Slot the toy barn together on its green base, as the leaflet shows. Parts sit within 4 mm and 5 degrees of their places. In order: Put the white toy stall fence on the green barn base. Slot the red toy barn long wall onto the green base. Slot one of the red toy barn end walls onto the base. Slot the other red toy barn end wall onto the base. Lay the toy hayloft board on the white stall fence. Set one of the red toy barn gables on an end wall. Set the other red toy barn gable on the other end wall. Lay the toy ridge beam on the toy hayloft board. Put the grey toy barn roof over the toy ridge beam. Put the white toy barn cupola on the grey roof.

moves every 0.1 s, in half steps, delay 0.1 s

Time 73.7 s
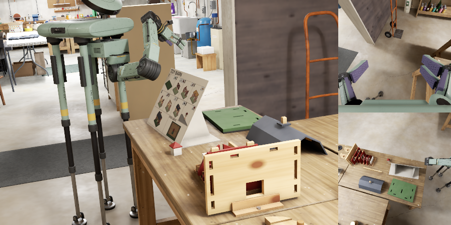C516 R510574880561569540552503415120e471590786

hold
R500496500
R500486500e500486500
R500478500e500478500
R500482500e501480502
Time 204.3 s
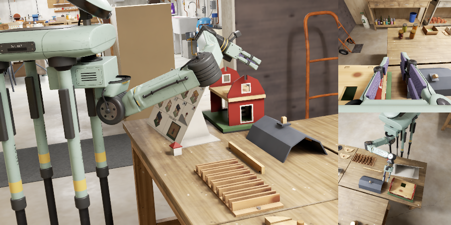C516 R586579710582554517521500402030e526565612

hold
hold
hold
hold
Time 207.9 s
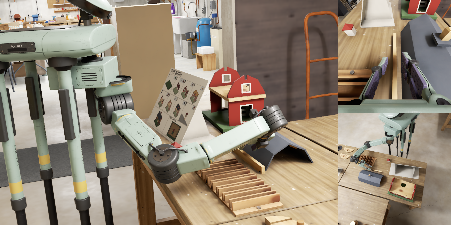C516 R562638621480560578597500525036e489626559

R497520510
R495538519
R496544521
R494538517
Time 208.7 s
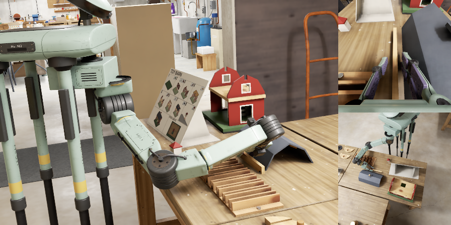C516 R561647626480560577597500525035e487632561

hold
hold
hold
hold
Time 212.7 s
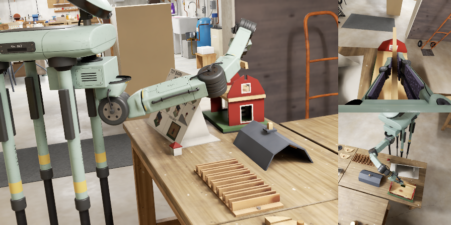C516 R572579751491560580597487521011e534580633

R503534514
R502522504
hold
hold
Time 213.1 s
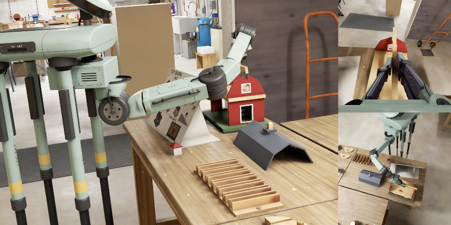C516 R573584753491560580597487520011e534582633

hold
R500502500501500497500
R500504500
R499508498501500497500
R501508497500500496500
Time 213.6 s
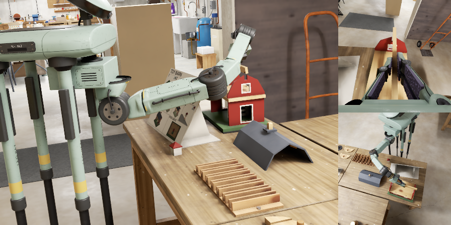C516 R572584753492559580597485520011e534583632

R501508497
R500510500
R500512500
R500512500
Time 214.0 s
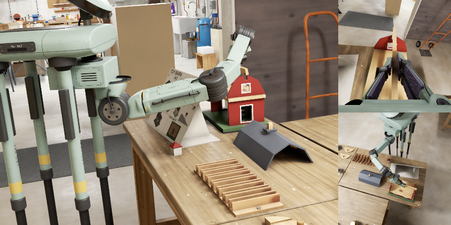C516 R573586753493559580596483520011e535583632

R500510500
R498506501
R497504499501500502500
hold
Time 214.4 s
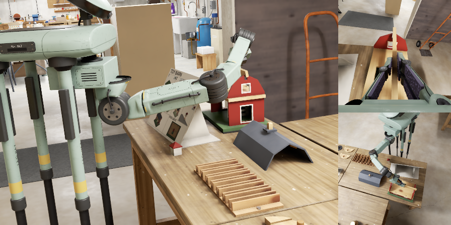C516 R573588753493559580596483520011e535585631

hold
R498502501
R498502501499500503500
hold
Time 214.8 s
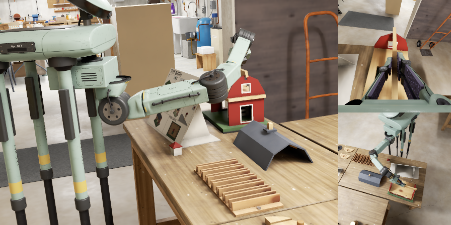C516 R572588753493560580597484520011e535585631

R498502501500500504500
R500504500499500507500
R502506499497500510500
R503506501497500510500
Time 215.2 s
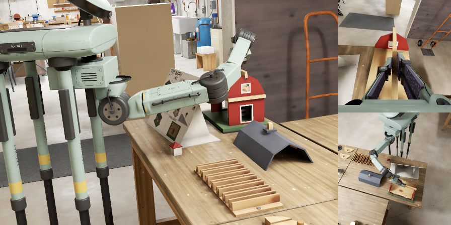C516 R572589753491560580597488520011e535585631

R503506501497500510500
R503506501497500510500
R503506501499500509500
R502508499
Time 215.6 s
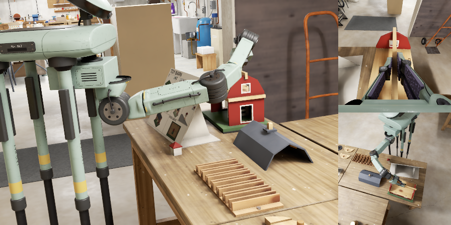C516 R573590753486560579598496520011e535586635

R500510500
R500510500
R500510500
R500512500
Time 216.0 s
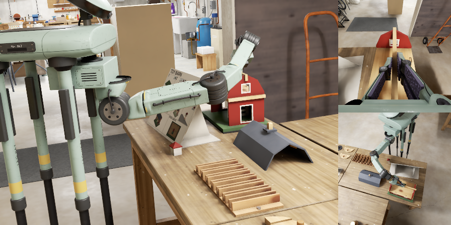C516 R573592753485560579598497520011e535587634

R500508500
hold
R500504500
hold
hold
R500500500
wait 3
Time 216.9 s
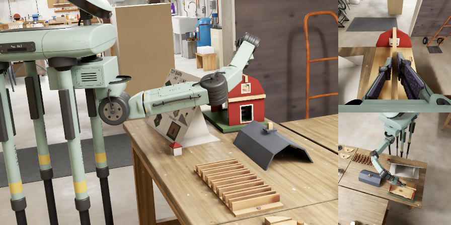C516 R573593753486560579598497520011e535588634

R500500500500500500525
hold
hold
hold
hold
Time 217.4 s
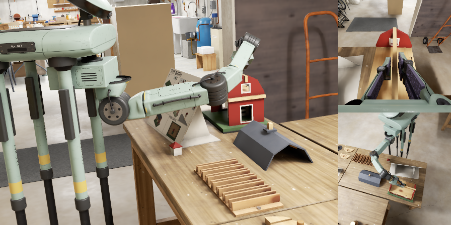C516 R573593753486560579598497520027e535588634

hold
hold
hold
R503482492498500501500
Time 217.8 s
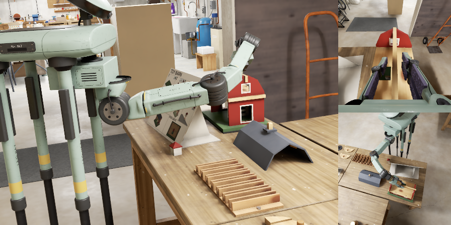C516 R573593753486560579598497520036e535588634

R505462481499500503500
R507446474499500503500
R513448469497502503504
R524460464495508504500
